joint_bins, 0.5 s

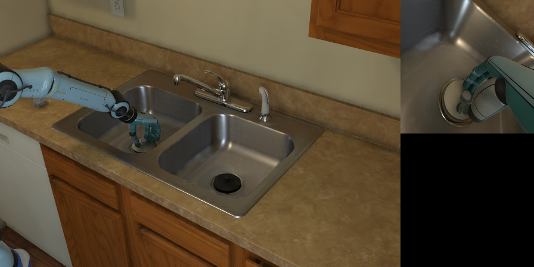R joints -37 7 25 95 17 16 -23, 773 444 805, 0 0 -100, 71 71 0, 36, tips 18 31 148, 25 84 149, 5 83 149, -15 78 145, -33 82 130. Camera 821 -1156 1907, 9 82 -56, 99 -14 -4

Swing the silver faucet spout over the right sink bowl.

126 128 117 128 97 137 168 78 128 128 128 128 126 128 128 126 128 128 129 128 128 128 128
